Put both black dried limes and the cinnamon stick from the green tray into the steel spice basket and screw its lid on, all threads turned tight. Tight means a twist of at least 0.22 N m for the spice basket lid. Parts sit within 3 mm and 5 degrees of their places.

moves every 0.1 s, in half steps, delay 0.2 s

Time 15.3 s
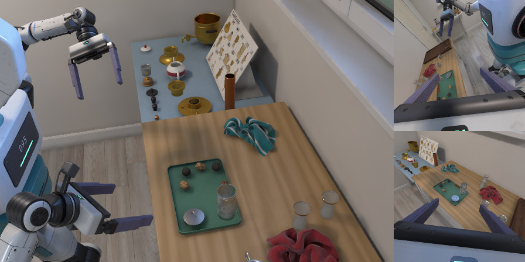C540 R455686408553563557572502430128e388690319 L419678516524554419406533494128e333665582

hold
B505500505
B518500516
B534501530
B546502540
L504502503 B549502543
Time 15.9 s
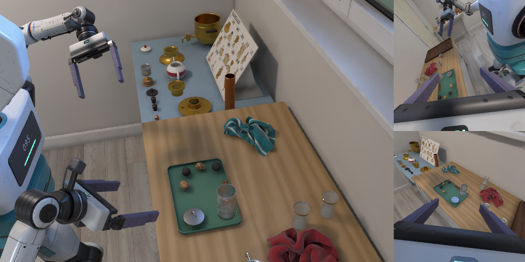C540 R460686411552562558574502432128e393690319 L421678518527554420406534491128e333665582

R501500502 B543501538
B530501527
B513500512
L496498497
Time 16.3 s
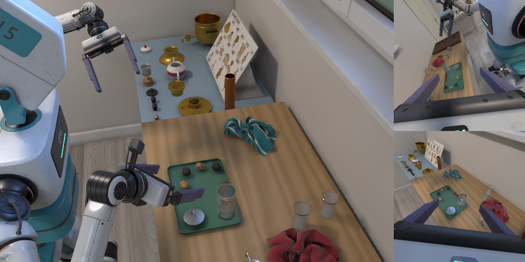C540 R485687427544563564581502442128e429690327 L433678528536554424408533480128e337665581

hold
hold
hold
hold
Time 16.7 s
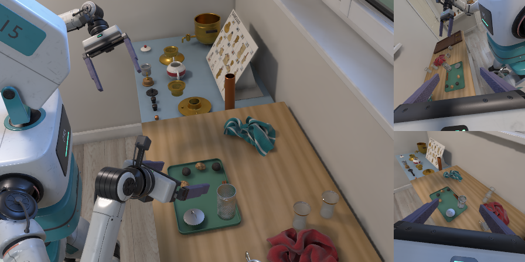C540 R486686428544563565582502443128e434690329 L433678528537554424408533480128e338665580

R499500498
hold
hold
hold
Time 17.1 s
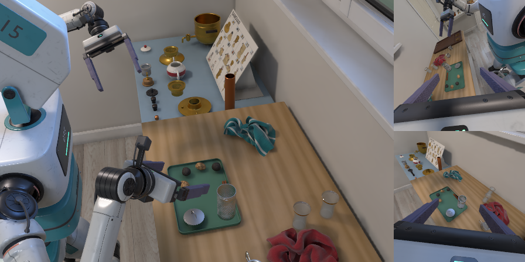C540 R486686428544563565582502443128e434690329 L433678529536554424408533479128e338665580

R511528503500500500460
R522558507502498499460
R529576512507494496460
R532582515510490493460
R533586517512488492481
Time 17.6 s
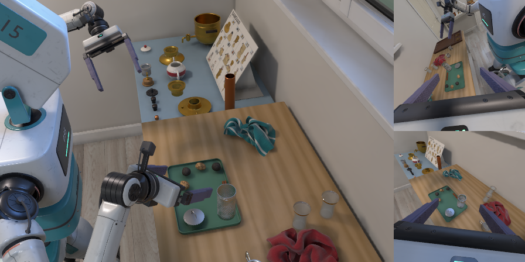C540 R489695429543562566583502444114e430694328 L434678529536554424408533479128e338665580

R535586516513488491500
R534586518515486490500
R534586518515486490500
R533586521515488490500
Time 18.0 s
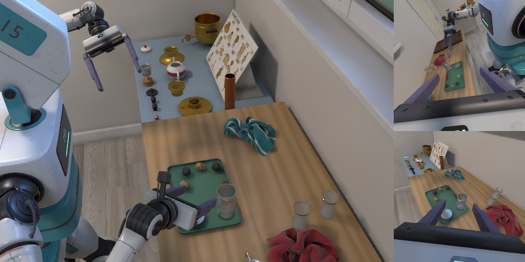C540 R496713433540553575588502452084e424703327 L434678529537554424408533479128e338665580

R534584523513490491500
R533580526510492493500
R531572529506494495500
R524554528
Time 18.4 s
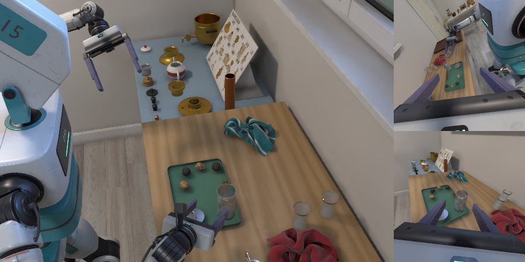C540 R503730437536542583592501460084e422713332 L434678529537554424408533479128e338665580

R515536524
R507516514
R503506505
hold
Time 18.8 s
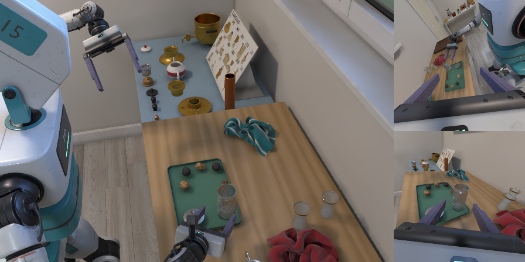C540 R508742443535539585593500462084e425723340 L434678529537554424408533479128e338665580

R500500500
R500500500
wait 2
R508508520
R517518541
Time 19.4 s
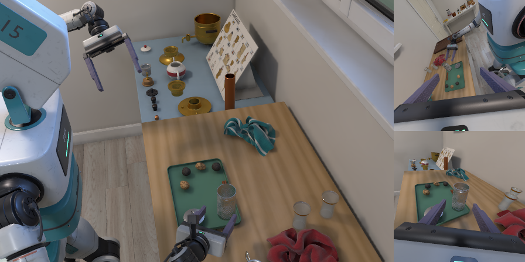C540 R508743444535539585593500462084e425723341 L434678529536554424408533479128e338665580

R523524553
R525526557
R521524554
R518520545
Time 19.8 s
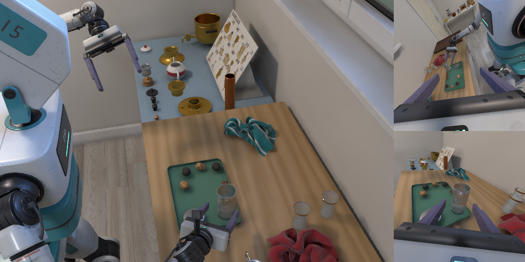C540 R512746451535539585593500462084e429726347 L434678529536554424408533479128e338665580

R513514529
R506508517
hold
R501500502
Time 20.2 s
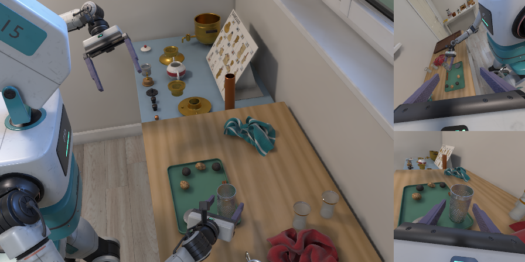C540 R516750461535539585593500462084e434730356 L434678529536554424408533479128e338665580

hold
R500500500500500500465
hold
hold
hold
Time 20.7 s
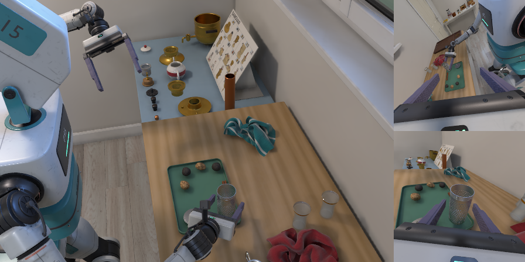C540 R516751462535539585593500462083e434730357 L434678529536554424408533479128e338665580

hold
hold
R500490500
R500474500
R500452500
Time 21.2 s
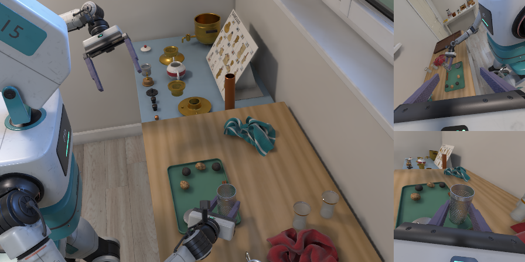C540 R516751462535539585593500462057e435730356 L434678529536554424408533479128e338665580

R500438500
R500444500
R500464500
R500482500
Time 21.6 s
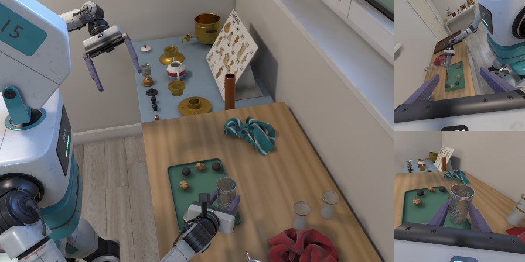C540 R516740462535539585592500462057e437726354 L434678529536554424408533479128e338665580

hold
hold
R500500500
hold
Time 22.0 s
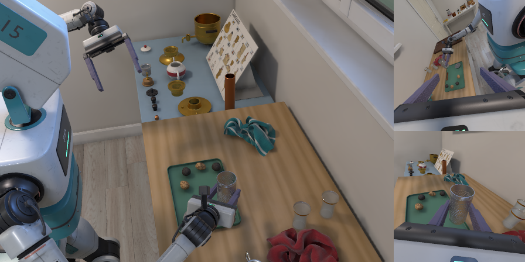C540 R516737462535539585593500462057e438725354 L434678529536554424408533479128e338665580

R509498504495502489500 L510514493501498502460
R524496512486504469500 L526540480502492508460
R533494517477504456500 L540566468504484516460
R535498516473504451500 L551582463508476525460
R534500514470504450500 L553588464511466530460
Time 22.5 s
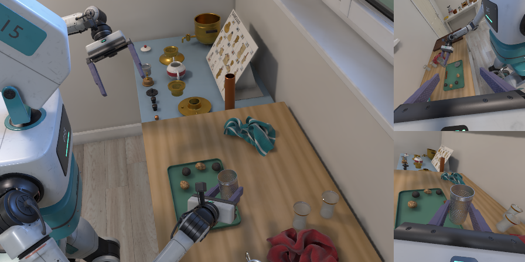C540 R520736464544540581590478461057e440725356 L439686525537558427407528474105e341665582

R531504513468504451500 L556592465511458535465
R530502514469506457500 L553590468511452535500
R528502515474504466500 L554584470512450532500
R523500511481504476500 L555582472513448529500
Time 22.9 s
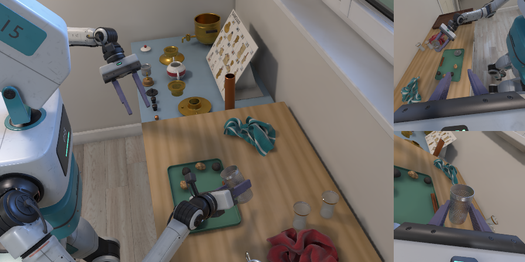C540 R527737467561539570574441468057e441728362 L450706517539573444414508450052e357668588

R513500504489502488500 L561582473511442526500e648606496
L562582473512440523500e652592472
L561582471513442520500e645578455
L560584472511446517500
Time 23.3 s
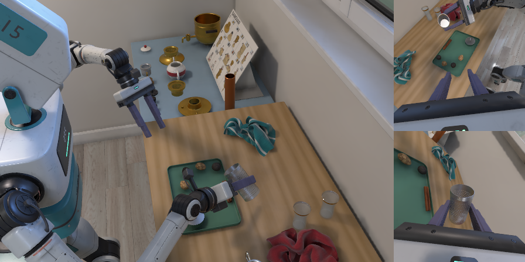C540 R530737468566538565566430474057e442729366 L461721511541584464436498423052e380685589

L554586474509454513500
L548578480508464507500
L535562489506476504500
L520542494504488503500
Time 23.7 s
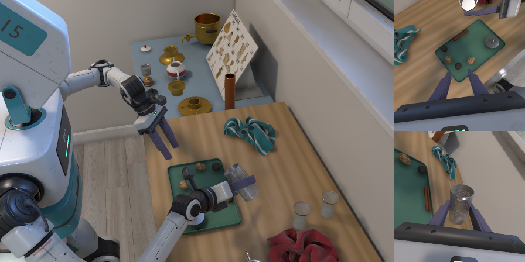C540 R530737468566538565566430474057e442729366 L473739505540590485468498405052e407700578

L509522500
L503508501
hold
hold
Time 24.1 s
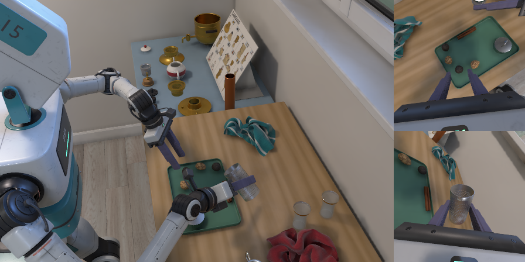C540 R530737468566538565566430474057e442729366 L477747504540591490476500403052e412706572

hold
L511524499
L521548496
L524556494
L522550495
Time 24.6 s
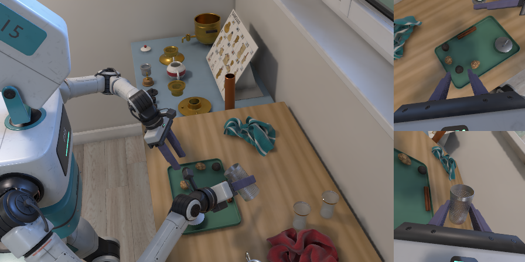C540 R530737468566538565566430474057e442729366 L479751504539591490476500403052e412708571

L514532497
L506516499
hold
hold
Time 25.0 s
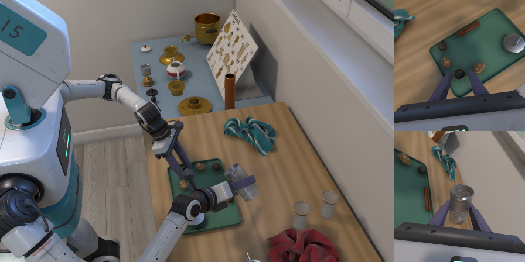C540 R530737468566538565566430474057e442729366 L483760503539591490476500403052e412711569

L500500500500500500475
hold
hold
hold
hold
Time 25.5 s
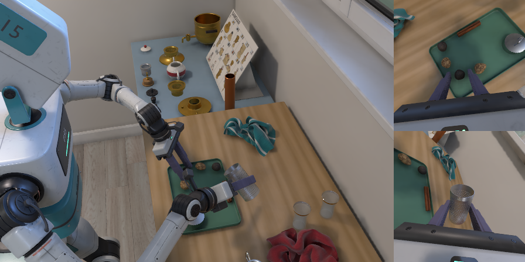C540 R530737468566538565566430474057e442729366 L483760503540591490476500403052e412711569

hold
hold
L500500500500500500495
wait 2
L504470495
L512440492
L526422480499506498500
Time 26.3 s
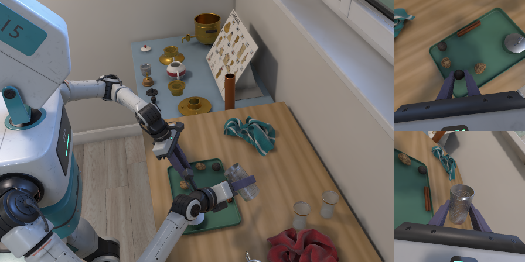C540 R530737468566538565566430474057e442729366 L483760503540591490476500403031e412711569

L537420472499514498500
L548424462498520496500
L553430455497522495500
L558436450497522495500
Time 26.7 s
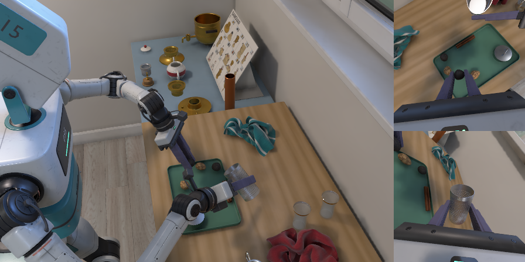C540 R530737468566538565566430473057e442729366 L489743498540591487469500405031e423704565

L563440447497524495500
L566446444496522493500
L565452442496520493500
L565462442499516494500
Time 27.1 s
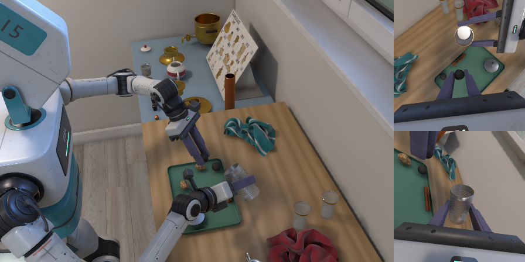C540 R530737468566538565566430473057e442729366 L500731488539590479455499411031e432699558

L562474446500510496500
L550492457
L535506471499502498511
L518508486
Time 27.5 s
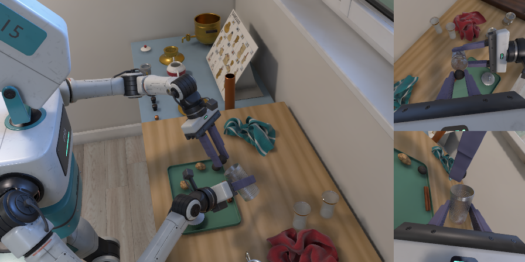C540 R530737468566538565566430473057e442729366 L516722475539588473444500417031e443692542

hold
hold
hold
hold
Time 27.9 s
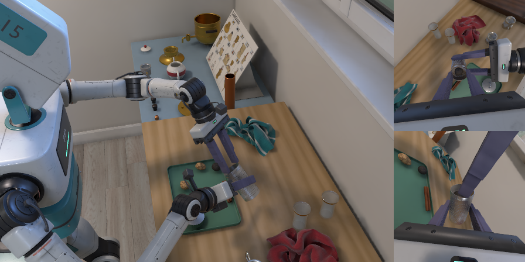C540 R530737468566538565566430474057e442729366 L519723472539588473443500418042e444692540

L479496524500490500500
L456496550502478504511
R498500501 L447514572501462506500
L448536583502446508500
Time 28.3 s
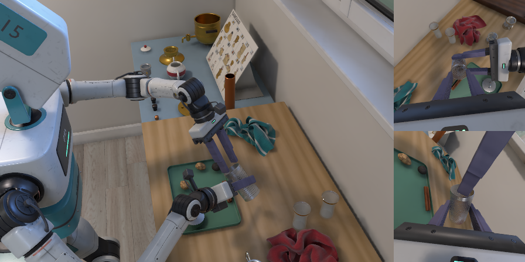C540 R530737468566538565566430473057e442729366 L517723474540588474446500416042e443692542

L454554586501438506500
L463564582502434504500
L474572576501438502500
L485572566502446499500
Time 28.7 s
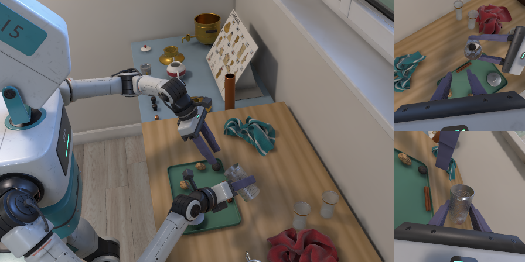C540 R530737468566538565566430474057e442729366 L506729491544589490479499402053e435697553

L495562547502462499500
L503544528502478499500
L505524513
L502510504500498500500
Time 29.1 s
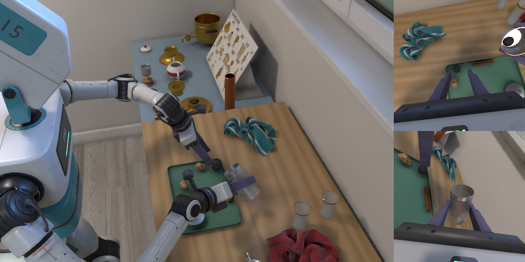C540 R530737468566538565566430474057e442729366 L503744505544589508519500402053e430704557

hold
hold
L500500500
hold
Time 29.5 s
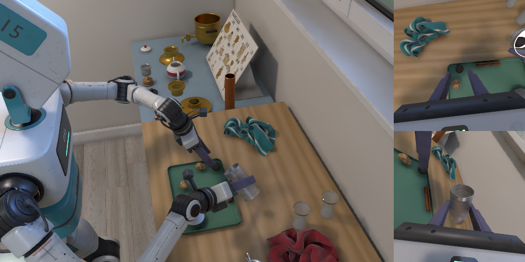C540 R530737468566538565566430474057e442729366 L503748506544589510523500403053e429706557

hold
L513522503
L525546505
L528554506
L525548505
L517532503
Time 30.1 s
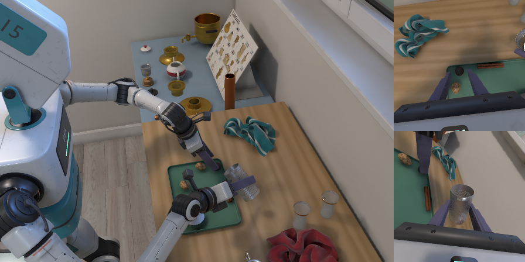C540 R530737468566538565566430474057e442729366 L507754507544589510523500403053e429707556

L507516501
hold
hold
L500500500500500500475
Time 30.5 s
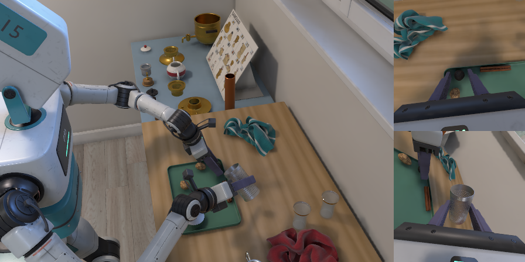C540 R530737468566538565566430474057e442729366 L510760508544589510522500403053e429710555

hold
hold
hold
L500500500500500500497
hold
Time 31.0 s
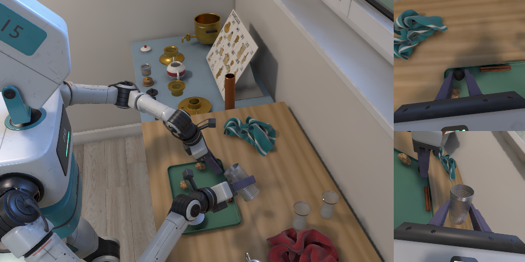C540 R530737468566538565566430474057e442729366 L510760508544589510522500403029e429710555

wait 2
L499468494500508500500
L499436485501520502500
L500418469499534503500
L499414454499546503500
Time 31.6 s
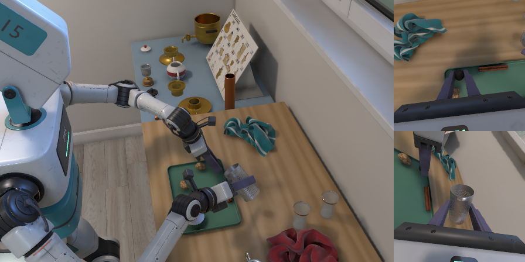C540 R530737468566538565566430474057e442729366 L510755507544589508518500402029e429709555

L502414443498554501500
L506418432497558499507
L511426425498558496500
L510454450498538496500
